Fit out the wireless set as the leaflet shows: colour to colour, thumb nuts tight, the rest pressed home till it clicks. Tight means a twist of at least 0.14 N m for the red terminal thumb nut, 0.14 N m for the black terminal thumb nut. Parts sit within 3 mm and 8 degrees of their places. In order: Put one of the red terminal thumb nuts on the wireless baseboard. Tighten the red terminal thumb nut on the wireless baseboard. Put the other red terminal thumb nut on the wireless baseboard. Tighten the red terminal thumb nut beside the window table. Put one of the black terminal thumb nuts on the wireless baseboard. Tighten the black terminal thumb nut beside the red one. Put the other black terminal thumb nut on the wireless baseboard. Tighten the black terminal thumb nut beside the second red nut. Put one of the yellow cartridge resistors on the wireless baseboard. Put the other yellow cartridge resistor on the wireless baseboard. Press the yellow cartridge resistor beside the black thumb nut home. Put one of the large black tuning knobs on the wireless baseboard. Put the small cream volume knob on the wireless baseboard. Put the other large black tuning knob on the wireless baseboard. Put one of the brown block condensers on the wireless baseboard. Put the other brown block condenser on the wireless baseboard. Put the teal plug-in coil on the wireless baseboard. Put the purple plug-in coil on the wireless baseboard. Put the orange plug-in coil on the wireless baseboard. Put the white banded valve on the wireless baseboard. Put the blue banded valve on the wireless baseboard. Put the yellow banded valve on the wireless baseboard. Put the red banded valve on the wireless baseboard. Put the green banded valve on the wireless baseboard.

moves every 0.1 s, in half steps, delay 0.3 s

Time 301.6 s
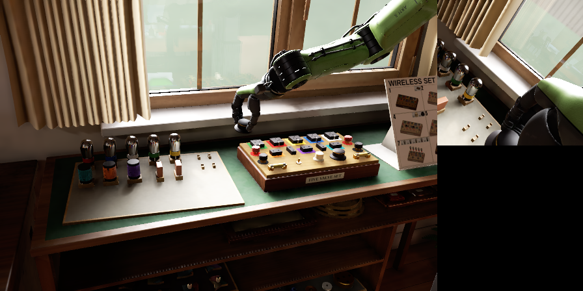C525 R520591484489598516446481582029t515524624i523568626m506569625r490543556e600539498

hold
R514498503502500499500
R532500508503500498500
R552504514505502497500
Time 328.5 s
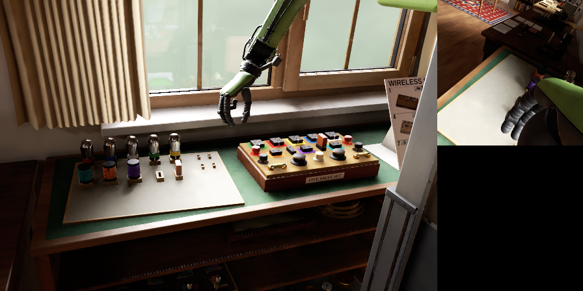C525 R513598503512598482408504461025t515527624i523567625m506567625r490540566e553491492

B534500500
B525500500
B514500500
hold
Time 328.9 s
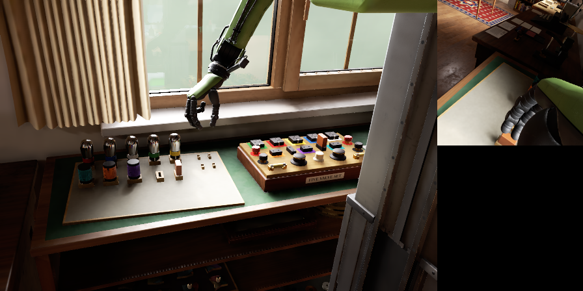C525 R491598495512598482408504461025t515527624i523567625m506567625r490540566e532491485

hold
hold
hold
hold
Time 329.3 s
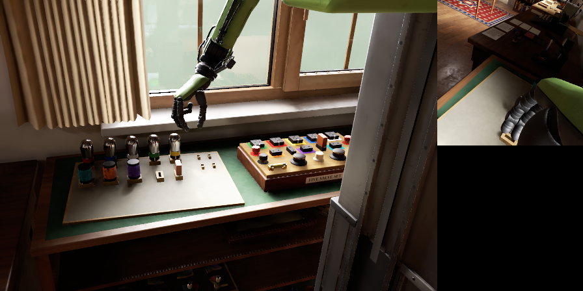C525 R484598493512598482408504461025t515527624i523567625m506567625r490540566e525491482

hold
R500506500e500506500
R503520501e500522500
R503538501e502536499
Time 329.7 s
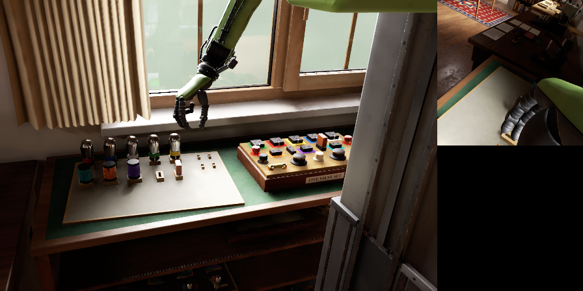C525 R485598493512598482408504461025t515527624i523567625m506567625r490540566e525491482

R500550500e503546498
R497556499e506550498
R498554501e503548498
R498548501e502546499
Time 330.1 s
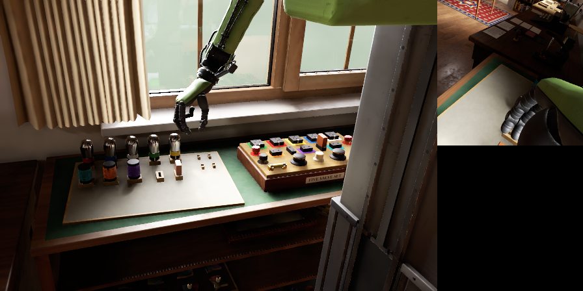C525 R486602493512598482408504461025t515527624i523567625m506567625r490540566e525496482

R499544503e498542501
R498534501e494538502
R498518501
hold
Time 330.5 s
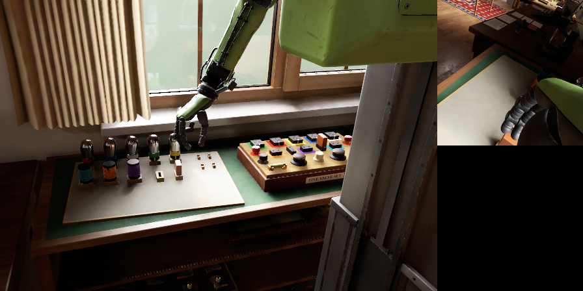C525 R486613493511598483408504462025t515527624i523567625m506567625r490540566e526506482

hold
hold
hold
R487502499502502499500
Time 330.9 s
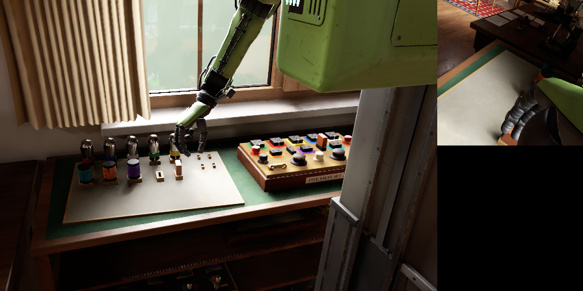C525 R485618494512598482408504461025t515527624i523567625m506567625r490540566e525511482

R471502499504504500500
R454502499507506500500
R447502496510508501500
R457506496510508501500
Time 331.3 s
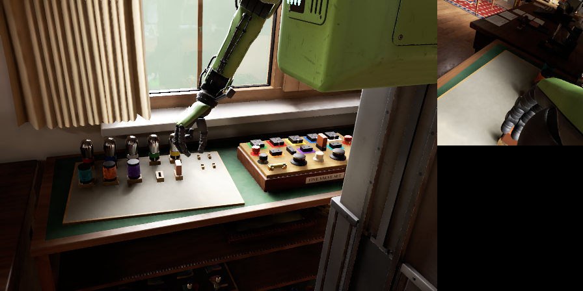C525 R484618493512598482408504462025t515527624i523567625m506567625r490540566e525511482

R477510498508508502500
R493508500
R500504500502502499500
hold
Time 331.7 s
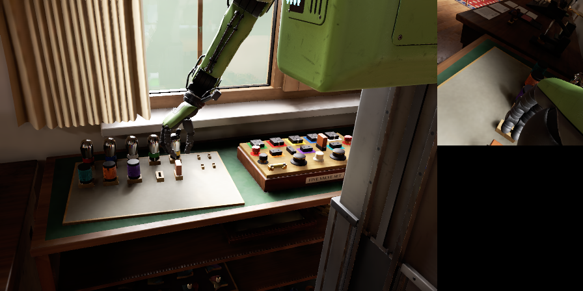C525 R475619493511599488406507467025t515527624i523567625m506567625r490540566e521510483

hold
R499514498505502504500
R501526497510504508500
R503536498512506511500
